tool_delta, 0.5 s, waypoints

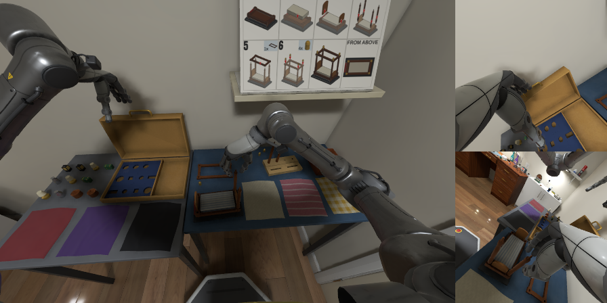R 31 449 346, -4 100 -3, -99 -4 -15, 28, tips 15 29 134, 26 73 135, 7 73 135, -11 44 71. L -357 259 459, 0 100 0, 7 0 -100, 104, tips 9 10 133, 25 -112 135, 7 -113 135, -11 -113 131. Base. Head -4 45. Camera 631, 0 71 70, 100 0 0

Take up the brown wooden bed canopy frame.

R505473455500501499504t500498500i500500500m500502500r500500499 L500500500500500500500 B500500500
